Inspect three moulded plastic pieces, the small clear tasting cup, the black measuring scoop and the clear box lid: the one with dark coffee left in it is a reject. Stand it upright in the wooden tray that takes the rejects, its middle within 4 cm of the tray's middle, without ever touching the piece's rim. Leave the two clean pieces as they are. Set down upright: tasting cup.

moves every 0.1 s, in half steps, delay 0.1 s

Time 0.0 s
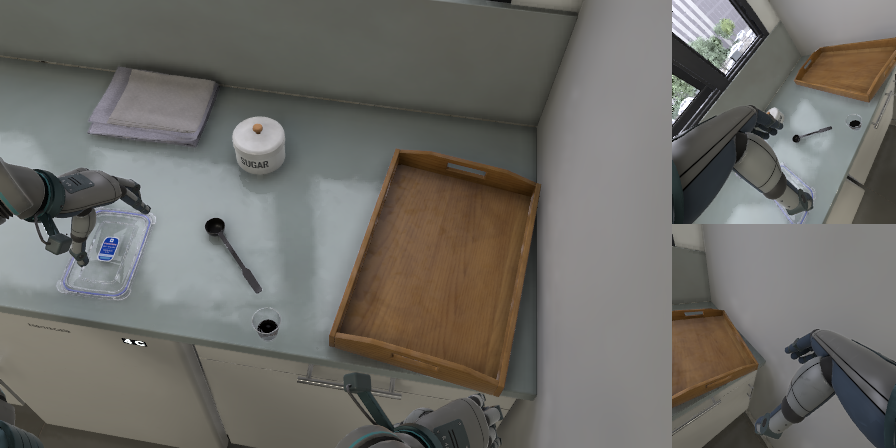C555 R530701320496593537596493528093t515490622i521603619m504605623r487605619l472601598e490673210 L420701387499600500439500421093t515510622i521397619m504395623r487394619l472398598e350719373

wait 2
Li501500500r500508502l500502501
Li502500500m501500500r500536501l501519507
Li502500500m502500500r501558485l504543503
Lr503561465l509561482
Lr504539462l509549468
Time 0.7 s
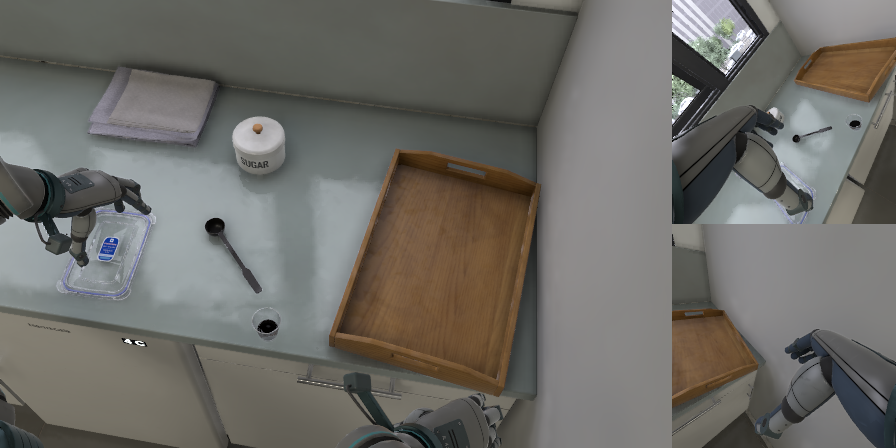C555 R530701320496593537596493528093t515490622i521603619m504605623r487605619l472601598e490673210 L420701387499600500439500421093t515510622i523397619m505395623r487441615l474429605e350719373

Lr503517472
Ll503507483
Lt500499500i500501500m500501500r500501494l502502494
L503508505498500499500t500488500i500511503m500512500r500500497l501501497
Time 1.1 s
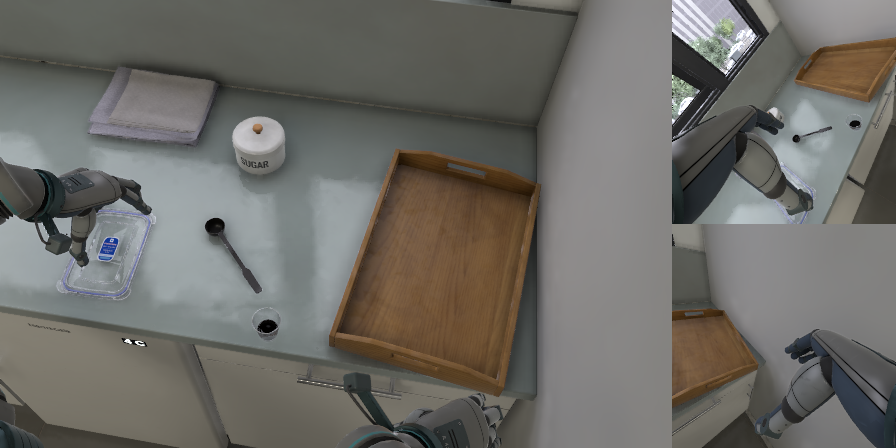C555 R530701320496593537596493528093t515490622i521603619m504605623r487605619l472601598e490673210 L420701387499600500439500421093t515510622i523397619m506395623r491468581l481467573e350719373

L511522512495498495500r500500498
L519542520489496488500t500489500m500511500
L528562530484496483500i500506502
L534576539480494478500t500496500m500504500
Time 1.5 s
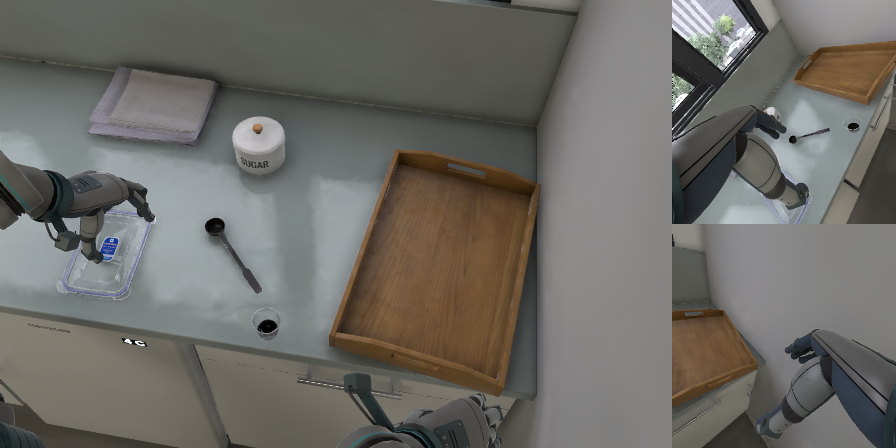C555 R530701320496593537596493528093t515490622i521603619m504605623r487605619l472601598e490673210 L423708390505600494440498420075t515498622i523407622m506408623r491468579l481468571e345723370

L538586540477492475500t500496500i500506501m500502500r500500499l501500499
L544590537475492473500t501485500i500510501m500507500r500501496l501500497
L545588532475494473500t500496500i500502500m500503500r500500499l501500500
L544590529475492473500t501486499i500506500m500509499r500501497l501500498
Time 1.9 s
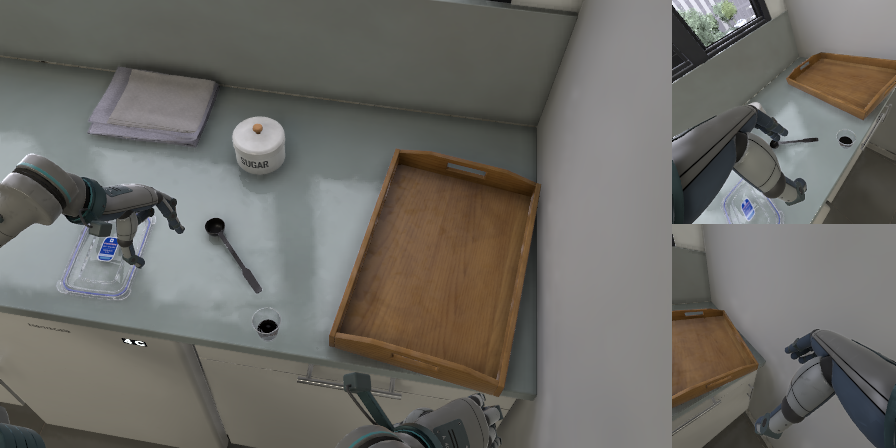C555 R529701320496593537596493528093t515490622i521603619m504605623r487605619l472601598e490673210 L433726397523594477443494418059t516488622i523416623m506413623r491469577l482468569e339730364

L545592524477492471500t499507500i500494500m501497500r500500501l500500502
L549592517477492471500r500500501
L551592508475492473500
L551588498476492475500m500498500
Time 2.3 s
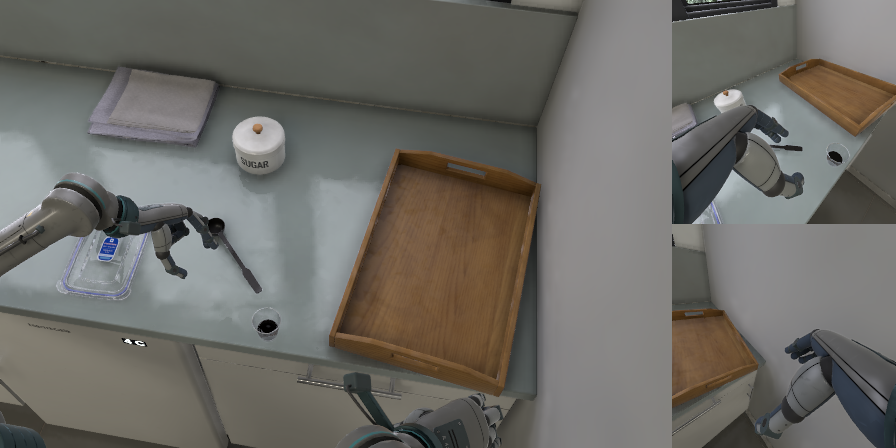C555 R529701320496593537596493528093t515490622i521603619m504605623r487605619l472601598e490673210 L444745401543582462446490417065t515492622i523412623m507412623r491469578l482468570e336734361

L547578491480494478500
L539562484486494483500
L531542482491496490500
L519524485495498495500
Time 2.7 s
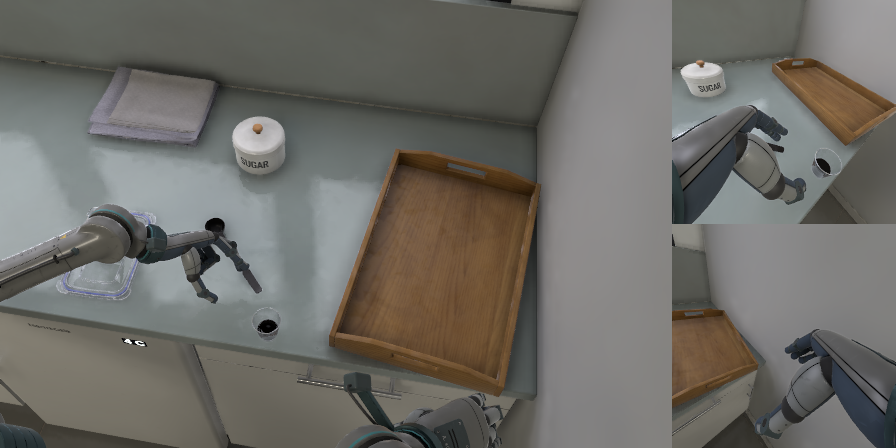C555 R530701320496593537596493528093t515490622i521603619m504605623r487605619l472601598e490673210 L454760398556569454448487416068t515494622i523411623m507411623r491469578l481468570e336735361

L509510494
hold
hold
L500502500
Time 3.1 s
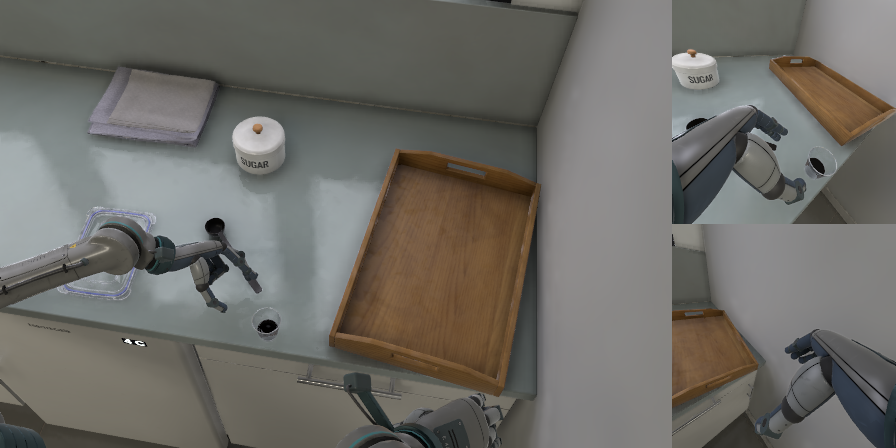C555 R530701320496593537596493528093t515490622i521603619m504605623r487605619l472601598e490673210 L456762397557568453448486416068t515494622i523411623m507411623r491469578l481468570e337735362

L510510491
L521518483
L531526476
L535532473
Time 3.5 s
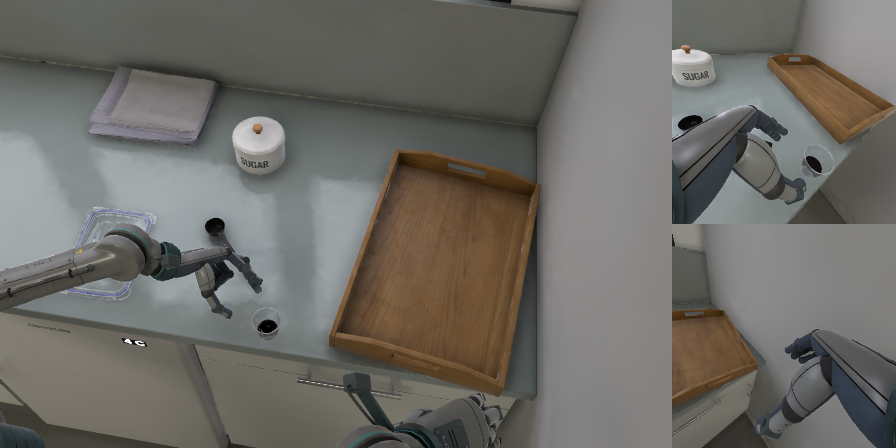C555 R530701320496593537596493528093t515490622i521603619m504605623r487605619l472601598e490673210 L460766394557568453448486416068t515494622i523411623m507411623r491469578l481468570e338734364

L533532474
L529528477
L522524482
L519520485
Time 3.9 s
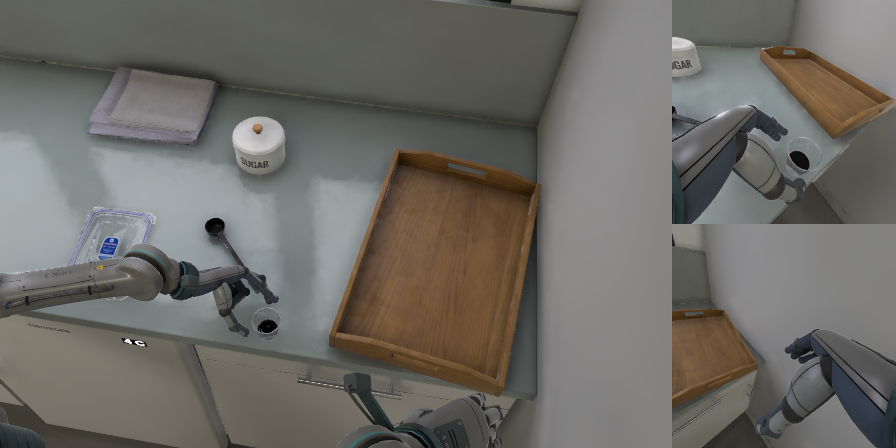C555 R530701320496593537596493528093t515490622i521603619m504605623r487605619l472601598e490673210 L466772389557568453448486416068t515494622i523411623m507411623r491469578l481468570e342732367

L514516489
L510512491
hold
hold
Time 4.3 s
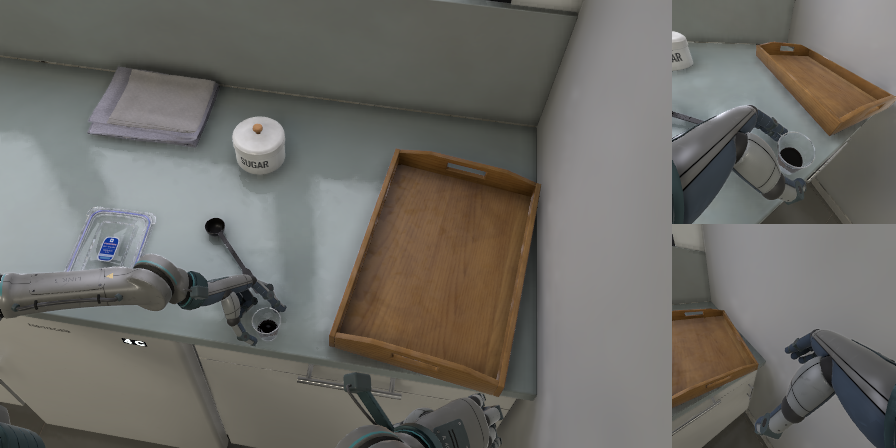C555 R530701320496593537596493528093t515490622i521603619m504605623r487605619l472601598e490673210 L469775387557567453448486416068t515494622i523411623m507411623r491469578l481468570e344732369

hold
L500500500t500487500i500510500m500512500
hold
Li500511500m500512500
Li500510500m500513500
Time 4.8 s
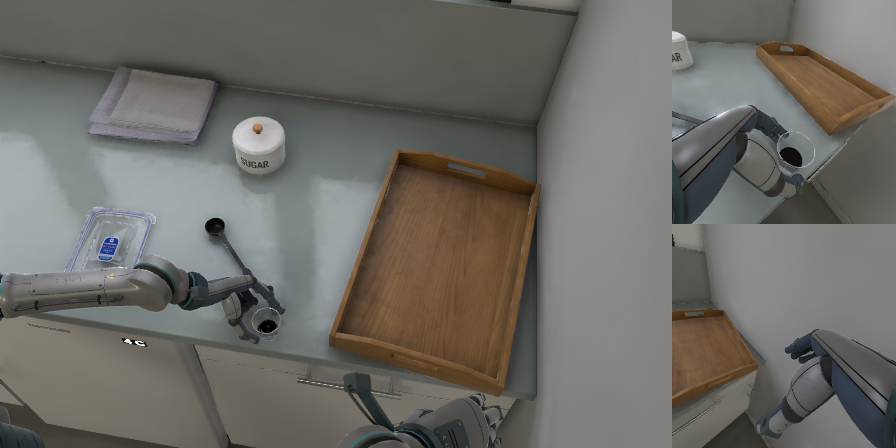C555 R530701320496593537596493528093t515490622i521603619m504605623r487605619l472601598e490673210 L468775387557568453448486416048t515483622i523420623m506421623r491469578l481468570e344732369

Lt500498500i500512500m500513500
Lt500497500i500512500m500506500
Lt500506500i500507500m500500499
Lt501501499i500500499m500502499r500500499l501500499
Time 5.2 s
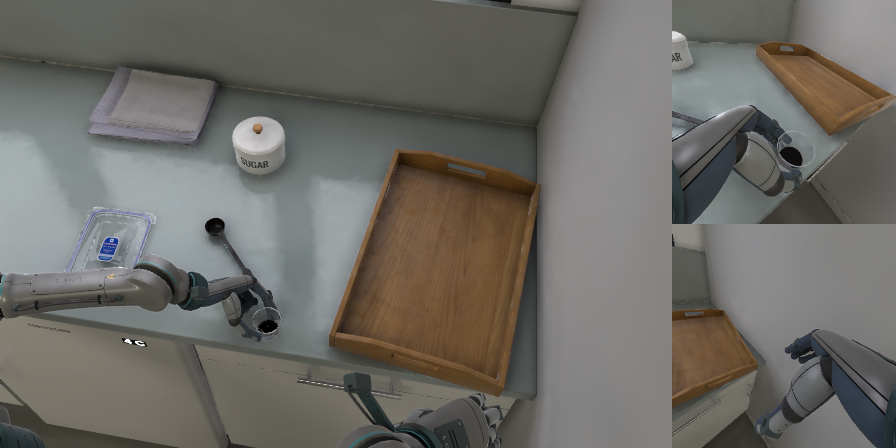C555 R530701320496593537596493528093t515490622i521603619m504605623r487605619l472601598e490673210 L468775387557568453448486416037t515483623i524431624m507432624r491469578l481468570e344732369

Li500500499r500501497
Lt501495499i500502500m500505500l501500498
Lm500504500r500501497l501500498
hold
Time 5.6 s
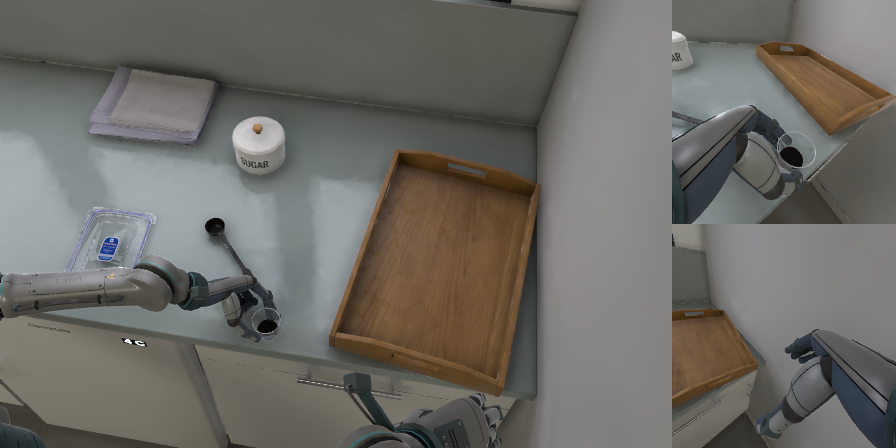C555 R530701320496593537596493528093t515490622i521603619m504605623r487605619l472601598e490673210 L468775387557568453448486416037t515484622i524431623m507434623r492469576l482468569e344732369

Li500503499r500500498
L500496500
L500486500
L500472500
